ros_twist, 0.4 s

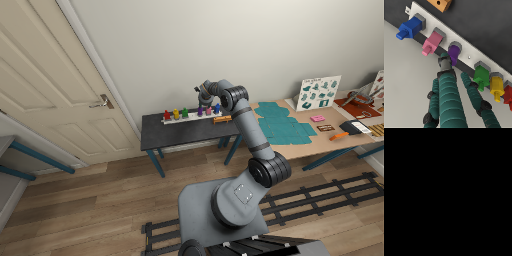R 749 -65 196, 48 -12 -87, -85 19 -50, 53. Base. Head -9 52. Camera 13 156 882, 61 -10 -79, -16 -99 0

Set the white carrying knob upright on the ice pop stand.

twist: {linear: {x: -0.105, y: -0.213, z: 0.003}, angular: {x: -0.04, y: -0.08, z: -0.35}}
gripper: {position: 0.053}
cmd_vel: {linear: {x: 0.000, y: 0.000}, angular: {z: 0.000}}
head: {pan: 0.00, tilt: 0.00}
